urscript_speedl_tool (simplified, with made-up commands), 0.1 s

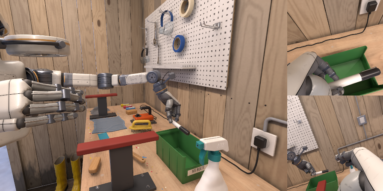R -185 76 295, 28 41 87, 93 -35 -14, 96, tips 15 -12 123, 21 106 124, 4 106 125, -13 107 122, -28 104 102. L 129 248 636, -7 87 -48, -83 -32 -45, 4, tips 16 -34 124, 15 -61 125, 7 -45 63, -10 -43 56, -22 -42 51. Camera 1342, 0 20 98, 100 2 0

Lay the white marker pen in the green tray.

right: speedl(in_tool([0.000, 0.000, 0.000, 0.00, 0.00, 0.00]), a=5)
right: rq_move(0)
right: set_thumb([0.000, 0.000, 0.000])
right: set_index([0.000, 0.000, 0.000])
right: set_middle([0.000, 0.000, 0.000])
right: set_ring([0.000, 0.000, 0.000])
right: set_little([0.000, 0.000, 0.000])
left: speedl(in_tool([0.052, -0.013, 0.024, -0.15, -0.13, 0.26]), a=5)
left: rq_move(255)
left: set_thumb([0.000, 0.000, 0.000])
left: set_index([0.000, 0.000, 0.000])
left: set_middle([0.000, 0.000, 0.000])
left: set_ring([0.000, 0.000, 0.000])
left: set_little([0.000, 0.000, 0.000])
